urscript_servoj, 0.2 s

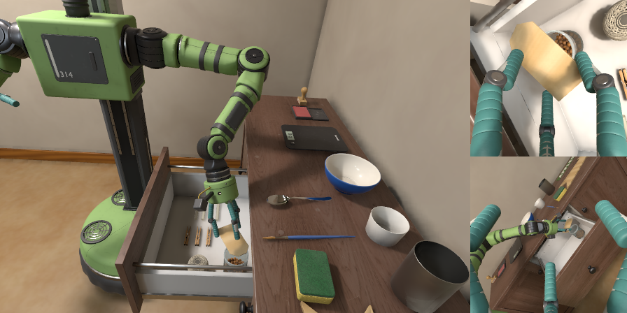R joints 26 32 -10 143 -108 59 16, 414 -28 503, 45 89 -8, 85 -45 -28, 102. L joints 84 84 -117 112 -140 50 52, 445 466 158, 45 25 -86, 5 -96 -26, 63. Torso joints 638. Camera 896 448 727, -81 3 -58, -1 100 6
servoj([0.4550, 0.5598, -0.1808, 2.4873, -1.8862, 1.0322, 0.2726]) # right
rq_move(0) # right
servoj([1.4710, 1.4615, -2.0495, 1.9483, -2.4504, 0.8679, 0.9153]) # left
rq_move(98) # left
set_torso([0.638])

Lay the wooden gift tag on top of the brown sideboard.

servoj([0.4548, 0.5601, -0.1804, 2.4883, -1.8864, 1.0324, 0.2733]) # right
servoj([1.5557, 1.5332, -1.9613, 2.1241, -2.3605, 1.0604, 0.8581]) # left
rq_move(123) # left
